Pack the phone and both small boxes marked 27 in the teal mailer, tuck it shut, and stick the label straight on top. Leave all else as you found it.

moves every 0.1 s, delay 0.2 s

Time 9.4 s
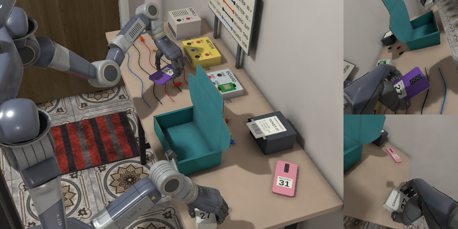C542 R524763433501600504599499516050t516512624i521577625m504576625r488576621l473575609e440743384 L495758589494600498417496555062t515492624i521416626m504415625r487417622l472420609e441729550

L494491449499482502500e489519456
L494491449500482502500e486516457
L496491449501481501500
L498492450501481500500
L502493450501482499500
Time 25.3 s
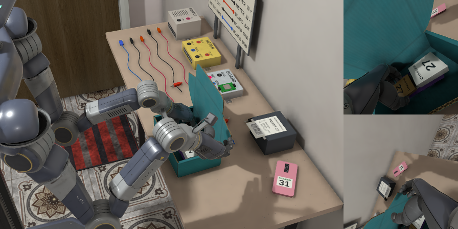C542 R536726477533528590560568457059t515510625i521584626m504584625r487584621l473586609e454749416 L508771521498600506407500464045t516485625i520424626m504425626r487425621l472428609e413752507

hold
hold
Lt499491499i500504499m500504499r501501500
Lt500497500i500501500m500501500r500501500
Lt500501500i500499500m500499500r500499500l500499500
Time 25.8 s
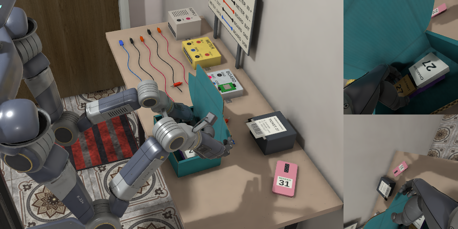C542 R535726478533528590560568457059t515510625i521584626m504584625r487584621l473586609e454749416 L509771521498600506407500464045t516485625i520424626m504425626r487425621l472428609e414752507

Lt500502500i500498500m500498500r499498500l500497500
Lt500503500i500497500m500497500r500496500l500496500
Lt500504500i500495500m500496500r500495500l500495500
Lt500502500i500496500m500495500r500495500l500490500
Lt500500499m500497500r500497500
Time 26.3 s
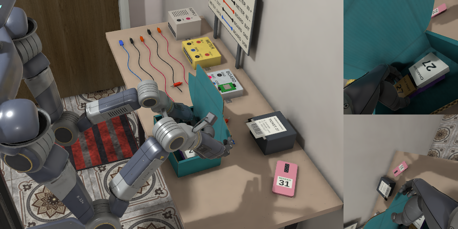C542 R535726478533528590560568457059t515510625i521584626m504584625r487584621l473586609e454749416 L509771521498600506407500464051t515488625i520422626m504422626r487422621l472425609e414752507

R498499499 L498497501t500499500
R495499491 L498483501r501499500
R493500484 L498468501t499499500
R495499489 L495465502497499497500
R499498500 L490470505492499494500e502498496
